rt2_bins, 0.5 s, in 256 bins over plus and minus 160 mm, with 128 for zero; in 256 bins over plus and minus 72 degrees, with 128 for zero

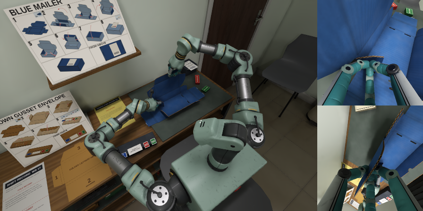R 592 -197 239, 29 21 -93, -96 13 -27, 0, tips 0 -10 146, 5 3 145, -4 4 146. L 569 -73 57, 29 -70 -65, -59 -67 46, 0, tips 0 6 146, 6 -6 147, -7 -5 147. Base. Camera -42 234 862, 57 -29 -77, -52 -85 -6

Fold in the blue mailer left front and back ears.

0 128 128 128 128 128 128 179 128 128 128 128 128 128 128 128 128 136 114 129 128 116 134 173 128 105 110 102 144 100 154 143 100 128 128 128
